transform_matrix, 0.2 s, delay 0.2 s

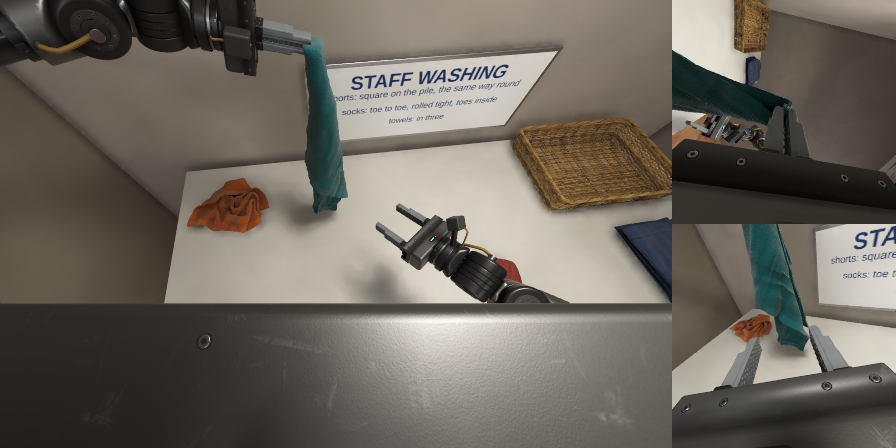R 394 -127 296, 71 67 -22, 69 -73 0, 61. L 559 52 582, 6 -97 -22, 2 -22 98, 4. Base. Head 0 63. Camera 113 0 818, 45 0 -89, 0 -100 0
right matrix: 0.161 0.686 0.710 0.394 0.147 -0.728 0.670 -0.127 0.976 -0.003 -0.218 0.296; gripper: 0.061
left matrix: 0.998 0.016 0.059 0.559 0.061 -0.219 -0.974 0.052 -0.003 0.976 -0.219 0.582; gripper: 0.004
base: 0.000 0.000 0.000
head: 0.000 1.099

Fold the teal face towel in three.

right matrix: 0.146 0.754 0.641 0.412 0.157 -0.657 0.737 -0.127 0.977 -0.007 -0.214 0.297
left matrix: 1.000 -0.003 -0.002 0.554 -0.003 -0.219 -0.976 0.054 0.002 0.976 -0.219 0.582; gripper: 0.000
head: -0.002 1.098
